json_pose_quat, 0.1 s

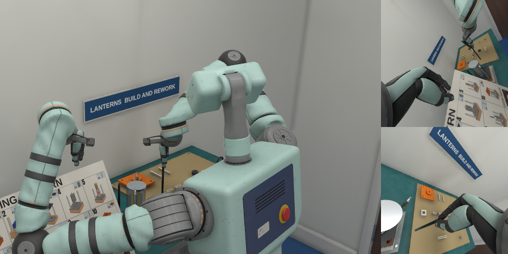R 413 -131 200, 3 -4 -100, 74 -67 5, 0, tips 13 30 105, 14 45 106, 6 37 57. L 426 200 324, 10 -14 -99, -58 80 -17, 9, tips 13 -29 105, 18 -50 105, 4 -50 106. Base. Camera -573 1013 957, 57 -73 -39, -78 -63 5
{"right": {"position": [0.413, -0.131, 0.200], "rotation": [0.022, 0.914, 0.404, 0.006], "gripper": 0.000, "thumb": [0.013, 0.030, 0.105], "index": [0.014, 0.045, 0.106], "middle": [0.006, 0.037, 0.057]}, "left": {"position": [0.426, 0.200, 0.324], "rotation": [0.027, -0.308, 0.948, -0.081], "gripper": 0.009, "thumb": [0.013, -0.029, 0.105], "index": [0.018, -0.050, 0.105], "middle": [0.004, -0.050, 0.106]}, "base": [0.000, 0.000, 0.000]}

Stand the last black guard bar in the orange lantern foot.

{"right": {"position": [0.404, -0.087, 0.193], "rotation": [0.016, 0.888, 0.460, 0.008], "thumb": [0.014, 0.036, 0.103], "index": [0.015, 0.039, 0.104]}, "left": {"gripper": 0.008}}
